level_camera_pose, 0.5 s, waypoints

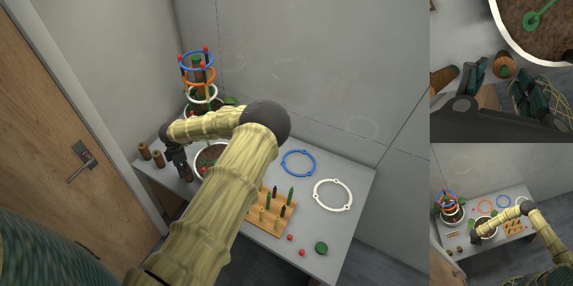R -238 944 651, 0 100 0, 44 0 -90, 62. Base. Camera 1051, -8 77 64, 100 10 0
R440736413500600500544500410062 B500500500

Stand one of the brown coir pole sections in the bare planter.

R440741413499600500544500410062
